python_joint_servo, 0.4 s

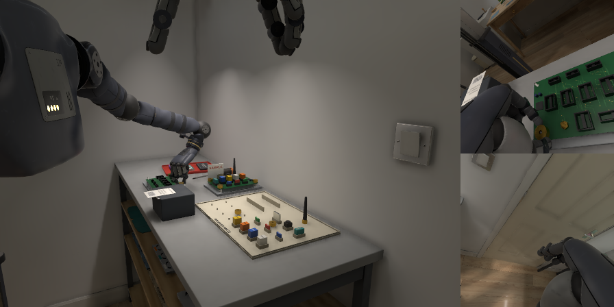R joints 118 73 -77 131 91 -95 58, 401 -269 454, 0 0 -100, 100 0 0, 96, tips 15 -12 123, 21 106 124, 4 106 125, -13 107 122, -28 104 102. L joints 4 69 -14 59 88 -107 -162, 268 613 43, 0 -1 -100, 73 68 -1, 10, tips 16 -28 125, 16 -61 125, 6 -45 62, -10 -43 56, -22 -42 51. Torso joints 819. Base. Camera 389 -574 414, 6 97 -21, 100 -6 0
right.servo_j([2.066, 1.279, -1.344, 2.293, 1.594, -1.661, 1.010])
right.gripper.move(0.096)
right.move_thumb(0.015, -0.012, 0.123)
right.move_index(0.021, 0.106, 0.124)
right.move_middle(0.004, 0.106, 0.125)
right.move_ring(-0.013, 0.107, 0.122)
right.move_little(-0.028, 0.104, 0.102)
left.servo_j([0.075, 1.212, -0.251, 1.035, 1.533, -1.873, -2.834])
left.gripper.move(0.010)
left.move_thumb(0.016, -0.028, 0.125)
left.move_index(0.016, -0.061, 0.125)
left.move_middle(0.006, -0.045, 0.062)
left.move_ring(-0.010, -0.043, 0.056)
left.move_little(-0.022, -0.042, 0.051)
torso.move(0.819)
base.move(0.000, 0.000, 0.000)

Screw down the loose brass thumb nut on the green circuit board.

right.servo_j([2.065, 1.278, -1.345, 2.295, 1.592, -1.661, 1.013])
left.servo_j([-0.033, 1.262, -0.186, 1.006, 1.754, -1.780, -2.601])
left.gripper.move(0.016)
left.move_thumb(0.016, -0.025, 0.125)
left.move_index(0.015, -0.067, 0.125)
left.move_middle(0.006, -0.045, 0.065)
left.move_ring(-0.010, -0.042, 0.058)
left.move_little(-0.021, -0.041, 0.053)
